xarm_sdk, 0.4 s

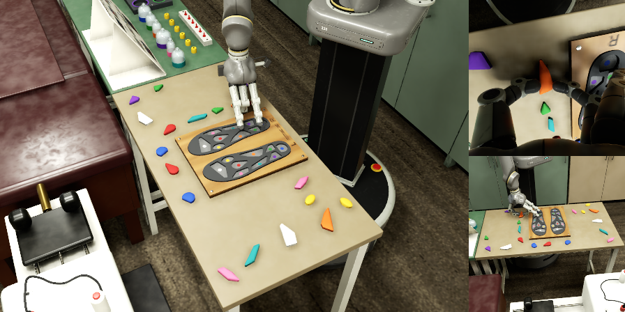R 301 -228 10, 8 8 -99, 69 71 11, 20, tips 0 -23 159, 30 122 159, 0 20 161, -30 125 156. Base. Camera 1303 375 986, -59 -37 -72, -52 85 -1
arm.set_servo_cartesian([301.0, -228.5, 9.7, 173.5, 0.1, 135.8])
arm.set_gripper_position(111)
arm.move_thumb(0.0, -23.0, 158.7)
arm.move_index(30.3, 122.0, 159.5)
arm.move_middle(0.0, 20.2, 161.2)
arm.move_ring(-30.3, 124.7, 156.4)
base.move(0.0, 0.0, 0.0)

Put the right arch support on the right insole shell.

arm.set_servo_cartesian([301.0, -228.5, 8.4, 173.5, 0.1, 135.8])
arm.set_gripper_position(95)
arm.move_thumb(0.0, -23.5, 157.3)
arm.move_index(30.3, 119.3, 161.0)
arm.move_middle(0.0, 17.5, 158.6)
arm.move_ring(-30.3, 116.4, 163.6)
base.move(0.1, 0.0, 0.0)
